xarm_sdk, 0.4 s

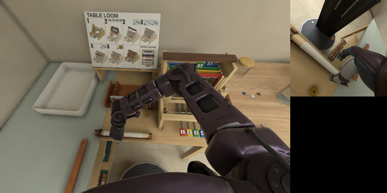R 345 76 860, 41 10 -91, -89 25 -38, 54, tips 12 6 104, 20 73 106, 6 72 105, -8 34 55, -18 33 50. Base. Head -10 56. Camera 122 -13 1485, 55 -10 -83, -17 -99 0
arm.set_servo_cartesian([344.7, 76.1, 859.5, -157.5, 10.9, -101.1])
arm.set_gripper_position(569)
arm.move_thumb(12.3, 6.0, 104.3)
arm.move_index(19.6, 72.9, 105.6)
arm.move_middle(5.8, 72.2, 104.7)
arm.move_ring(-8.3, 33.8, 55.4)
arm.move_little(-17.8, 32.7, 49.7)
base.move(0.0, 0.0, 0.0)
head.move(-9.9, 55.9)

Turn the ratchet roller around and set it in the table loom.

arm.set_servo_cartesian([352.0, 81.2, 796.3, -157.5, 10.9, -99.0])
arm.set_gripper_position(570)
arm.move_thumb(12.4, 5.7, 104.3)
arm.move_index(19.7, 73.8, 105.5)
arm.move_middle(5.7, 72.3, 104.7)
arm.move_little(-17.6, 33.1, 49.2)
